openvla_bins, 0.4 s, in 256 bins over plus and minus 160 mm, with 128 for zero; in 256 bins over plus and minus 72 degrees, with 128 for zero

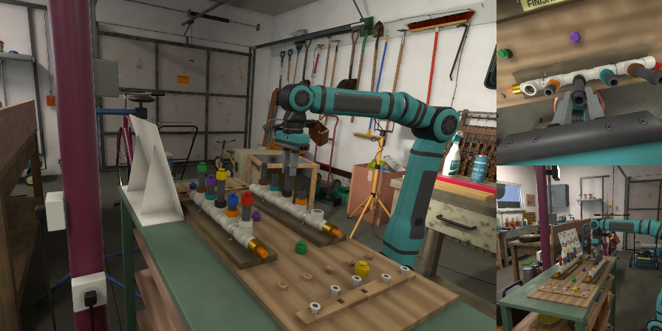R 129 17 923, -6 97 22, -53 -22 82, 25. Camera 376, 6 -97 -22

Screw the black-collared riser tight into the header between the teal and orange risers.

127 128 129 131 80 117 82
